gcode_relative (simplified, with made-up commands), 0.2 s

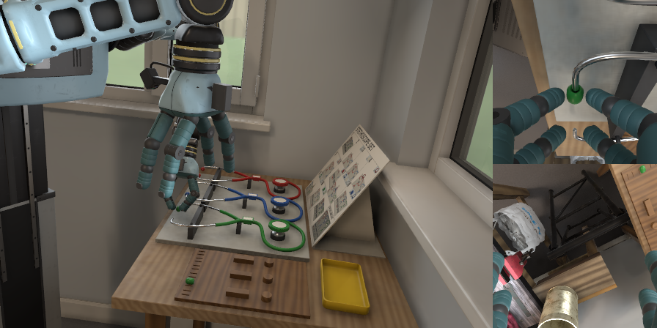R 535 -69 334, 0 0 -100, 0 100 0, 112, tips 19 -66 131, 19 66 131, -19 66 131, -19 -66 131. L 192 304 51, 22 -41 -88, 89 47 0, 16, tips 18 16 131, 19 -16 130, -19 -15 131, -19 15 130. Base. Camera 868 -474 522, -49 81 -31, 83 54 9

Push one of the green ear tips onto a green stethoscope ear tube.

T2 G91 G1 X0.3 Y0.0 Z-0.5 A0.0 B0.0 C0.0 S16.5
